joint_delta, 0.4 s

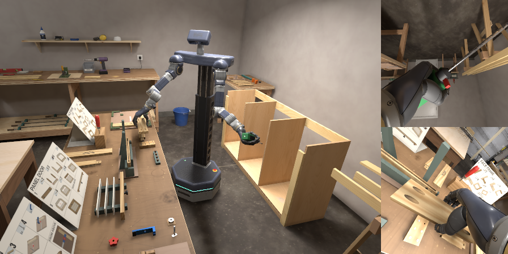R joints 14 58 -60 64 11 -92 79, 637 -157 185, 0 0 -100, 72 -69 0, 58, tips 15 8 124, 21 81 125, 4 82 125, -13 82 122, -28 77 109. L joints 30 32 9 67 -45 -37 -109, 518 677 244, 18 96 22, -48 -11 87, 0, tips 16 -36 119, 20 -51 123, 5 -43 120, -12 -48 119, -29 -63 109. Torso joints 665. Base. Camera 1864 927 924, -80 -43 -42, -49 87 3

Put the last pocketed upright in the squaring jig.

R496502501494501502500485t501527496i500485498m500492499r500497500l500500500 L500504500494502499499500t501474489i500516493m500500500r500500500l501501500 B420419498
